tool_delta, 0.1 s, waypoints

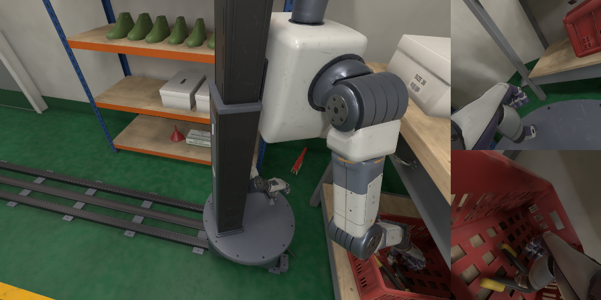R 714 857 302, 4 96 -27, 99 -1 11, 42, tips 15 18 125, 21 74 126, 4 74 125, -13 74 121, -27 75 109. L 307 864 611, 34 94 8, -83 34 -44, 48, tips 15 -16 124, 21 -78 126, 4 -79 126, -12 -79 121, -28 -81 109. Base. Camera 1174, 2 67 74, 100 -3 0

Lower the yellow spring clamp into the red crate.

R508491429493506505497t500502500i500499499m500499499r500499500l500499500 L500500500500500500501t500500500m500500500r500500500l500499500 B500500500
